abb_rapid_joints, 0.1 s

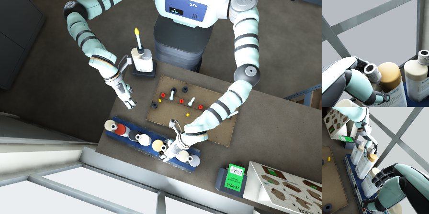R joints 89 56 -55 92 112 -78 52, 568 -85 310, -13 22 -97, 86 51 0, 40, tips 13 13 105, 18 65 105, 3 65 105. L joints 94 40 -78 52 111 -52 48, 722 100 224, -4 -41 -91, -100 8 1, 44, tips 13 -12 105, 17 -68 105, 3 -69 105. Torso joints 229. Base. Camera 721 90 1061, -20 -7 -98, -31 95 0
T_ROB_R: MoveAbsJ [88.9,56.4,-55.4,92.4,111.9,-78.0,52.2], vmax, fine, tool0;
T_ROB_R: g_MoveTo 39.8;
T_ROB_R: Set_thumb [12.8,12.7,104.5];
T_ROB_R: Set_index [17.6,65.0,104.8];
T_ROB_R: Set_middle [3.1,65.2,105.2];
T_ROB_L: MoveAbsJ [94.4,40.1,-77.8,51.7,111.1,-52.3,47.8], vmax, fine, tool0;
T_ROB_L: g_MoveTo 44.1;
T_ROB_L: Set_thumb [12.6,-11.7,104.8];
T_ROB_L: Set_index [17.3,-68.1,105.2];
T_ROB_L: Set_middle [3.0,-68.6,105.4];
Set_torso [229.1];
Set_base [0.0,0.0,0.0];

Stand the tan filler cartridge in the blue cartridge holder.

T_ROB_R: MoveAbsJ [88.8,56.5,-55.4,92.6,111.8,-78.0,52.3], vmax, fine, tool0;
T_ROB_R: g_MoveTo 39.5;
T_ROB_R: Set_thumb [12.6,12.4,104.3];
T_ROB_R: Set_index [17.6,65.6,104.7];
T_ROB_R: Set_middle [3.2,65.2,105.2];
T_ROB_L: MoveAbsJ [94.0,39.9,-77.8,51.7,110.7,-51.8,47.6], vmax, fine, tool0;
T_ROB_L: g_MoveTo 29.4;
T_ROB_L: Set_thumb [17.9,-53.9,88.6];
T_ROB_L: Set_index [16.9,-39.4,97.2];
T_ROB_L: Set_middle [3.6,-52.5,101.3];
